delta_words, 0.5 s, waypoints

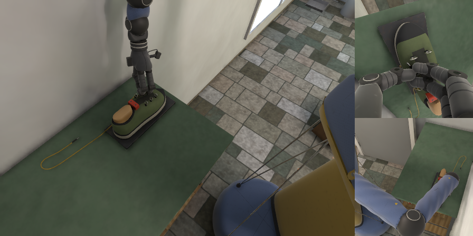R -103 695 566, 3 94 -35, 48 -32 -82, 0, tips 0 -8 158, 15 6 160, -15 2 157. Base. Camera 792, 4 84 54, 100 -5 0

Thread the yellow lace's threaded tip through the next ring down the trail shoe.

R left 3 up 1 away 4 tipaway 13 ccw 12 tipright 3t500502499i500497498m500502501 B500500500
